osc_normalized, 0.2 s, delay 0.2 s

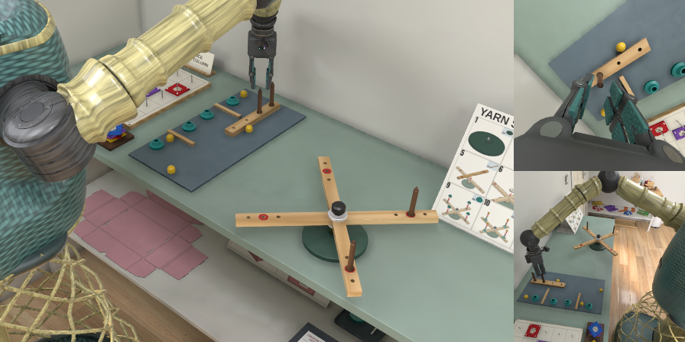R 829 158 135, -1 0 -100, -79 61 1, 30. Base. Camera -237 -1224 1109, 49 63 -60, 80 -60 2

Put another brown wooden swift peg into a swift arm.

[-0.007, 0.000, -0.082, 0.000, 0.000, 0.000, 0.52, 0.000, 0.000, 0.000]
